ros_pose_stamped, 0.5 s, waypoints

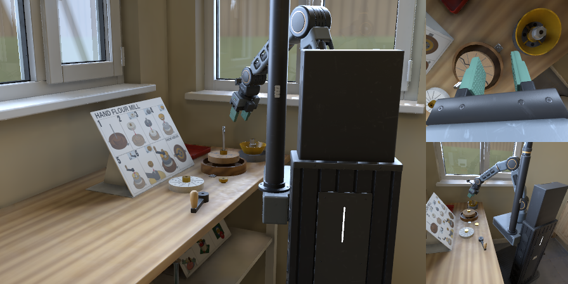R 459 300 977, 41 30 -86, 60 -80 0, 42. Base. Camera -1286 193 1274, 97 12 -22, 12 -99 0
pose: {position: {x: 0.4592, y: 0.2996, z: 0.9768}, orientation: {x: -0.916, y: -0.303, z: -0.251, w: 0.083}}
gripper: {position: 0.0419}
base: {forward: 0.0000, left: 0.0000, turn_left: 0.000}

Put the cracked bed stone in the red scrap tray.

pose: {position: {x: 0.3820, y: 0.3409, z: 0.9786}, orientation: {x: -0.844, y: -0.359, z: -0.365, w: 0.159}}
